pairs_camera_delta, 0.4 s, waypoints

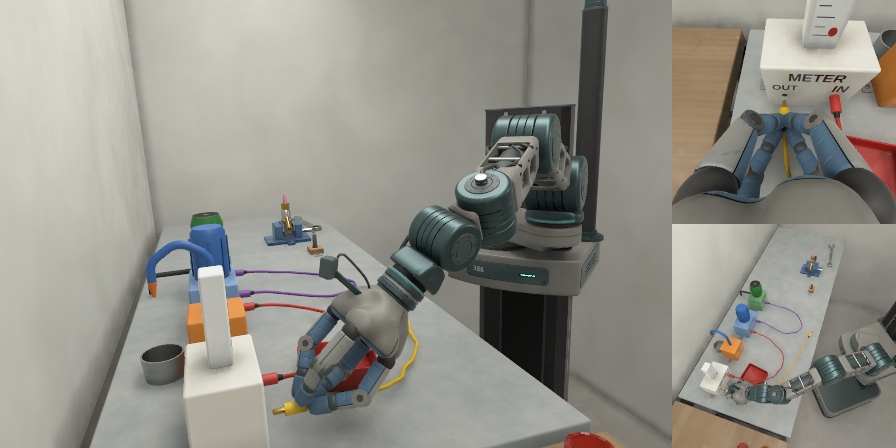R -32 213 615, -66 75 -6, 27 32 91, 5, tips 0 -9 158, 10 0 159, 0 15 157, -16 0 157. Base. Camera 391, -6 -98 -21

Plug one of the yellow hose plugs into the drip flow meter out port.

position x=-14 y=+2 z=-3 rotation rx=-0.5 ry=+0.4 rz=+1.5 grip=-5 thumb thumb_x=+0 thumb_y=+8 thumb_z=-4 index index_x=-11 index_y=+0 index_z=-6 middle middle_x=+0 middle_y=-6 middle_z=-3 ring ring_x=+6 ring_y=+0 ring_z=-3 | base forward=+0 left=+0 turn_left=+0.0
